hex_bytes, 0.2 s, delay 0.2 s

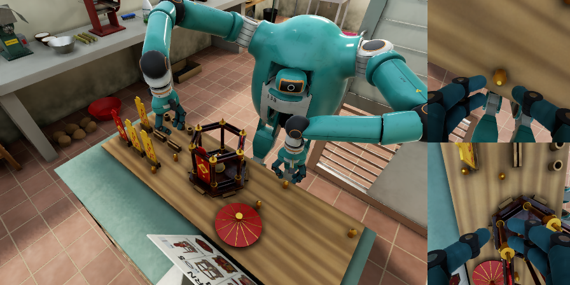R -150 520 604, 6 100 6, 67 -8 74, 19, tips 0 -19 145, 12 18 147, -12 18 146. L 253 697 529, 7 100 -1, -95 7 29, 29, tips 0 24 145, 12 -22 146, -12 -22 147. Base. Camera 776, -2 70 71, 100 2 0

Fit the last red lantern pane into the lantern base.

A4C7A980280D810802D91800800800800800800800800800800800800800800800C4A800800800800800800800800800800800800
